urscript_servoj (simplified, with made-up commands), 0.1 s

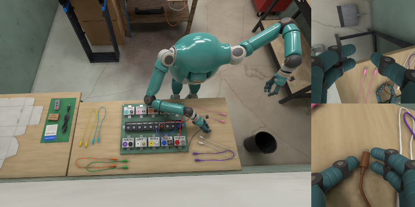R joints 58 37 -48 111 43 -49 69, 499 66 840, 41 71 -57, 89 -15 44, 17, tips 0 -16 144, 12 18 147, -12 18 147. L joints 96 139 -64 133 115 -72 -169, 318 431 1064, 33 -1 -94, 93 -16 33, 21, tips 0 19 146, 12 -18 147, -12 -18 147. Torso joints 433. Base. Camera 730 -334 1951, -38 1 -93, 4 100 -1
right: servoj([1.0045, 0.6379, -0.8372, 1.9315, 0.7515, -0.8523, 1.2102])
right: rq_move(220)
right: set_thumb([0.000, -0.016, 0.144])
right: set_index([0.012, 0.018, 0.147])
right: set_middle([-0.012, 0.018, 0.147])
left: servoj([1.6719, 2.4335, -1.1151, 2.3222, 2.0003, -1.2627, -2.9423])
left: rq_move(214)
left: set_thumb([0.000, 0.019, 0.146])
left: set_index([0.012, -0.018, 0.147])
left: set_middle([-0.012, -0.018, 0.147])
set_torso([0.433])
set_base([0.000, 0.000, 0.0000])

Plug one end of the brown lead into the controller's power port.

right: servoj([0.9986, 0.6373, -0.8573, 1.9048, 0.7419, -0.8274, 1.2049])
right: rq_move(230)
right: set_thumb([0.000, -0.015, 0.146])
right: set_index([0.012, 0.014, 0.147])
right: set_middle([-0.012, 0.013, 0.147])
left: servoj([1.6688, 2.4262, -1.1149, 2.3182, 1.9975, -1.2625, -2.9398])
left: rq_move(213)
left: set_index([0.012, -0.019, 0.147])
